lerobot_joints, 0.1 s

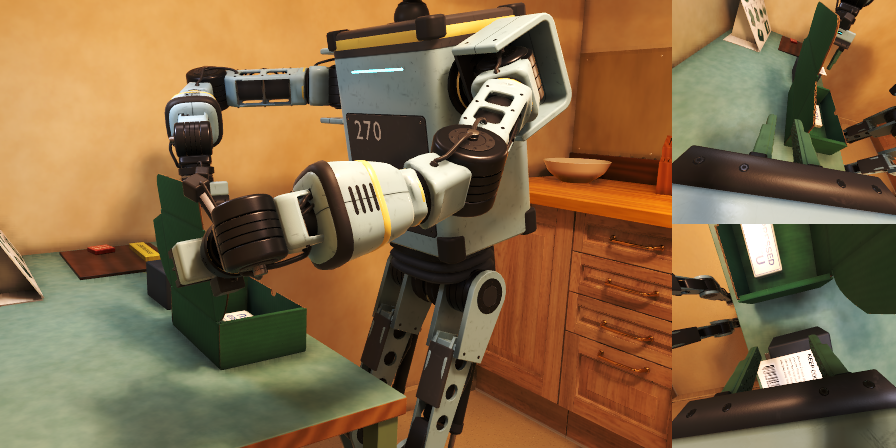R joints 100 39 -109 106 88 -62 -23, 426 -141 928, 0 18 -98, 100 0 0, 67. L joints 72 35 -61 46 131 -84 -90, 566 231 978, -6 -90 -43, -100 2 9, 22. Torso joints 505. Base. Camera 849 1014 1205, -53 -83 -19, -84 54 2
{"right_j1.pos": 100.1, "right_j2.pos": 38.6, "right_j3.pos": -109.3, "right_j4.pos": 106.4, "right_j5.pos": 87.7, "right_j6.pos": -61.8, "right_j7.pos": -22.9, "right_grip.pos": 61, "left_j1.pos": 72.2, "left_j2.pos": 35.3, "left_j3.pos": -61.0, "left_j4.pos": 45.5, "left_j5.pos": 130.6, "left_j6.pos": -84.5, "left_j7.pos": -90.3, "left_grip.pos": 20, "t1.pos": 504.7, "forward.pos": 0.0, "left.pos": 0.0, "turn_left.pos": 0.0}

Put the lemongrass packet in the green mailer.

{"right_j1.pos": 101.5, "right_j2.pos": 45.4, "right_j3.pos": -110.1, "right_j4.pos": 107.5, "right_j5.pos": 89.0, "right_j6.pos": -63.4, "right_j7.pos": -28.7, "right_grip.pos": 63, "left_j1.pos": 72.3, "left_j2.pos": 35.4, "left_j3.pos": -61.0, "left_j4.pos": 45.6, "left_j5.pos": 130.6, "left_j6.pos": -84.5, "left_j7.pos": -90.3, "left_grip.pos": 20, "t1.pos": 504.5, "forward.pos": 0.0, "left.pos": 0.1, "turn_left.pos": 0.0}
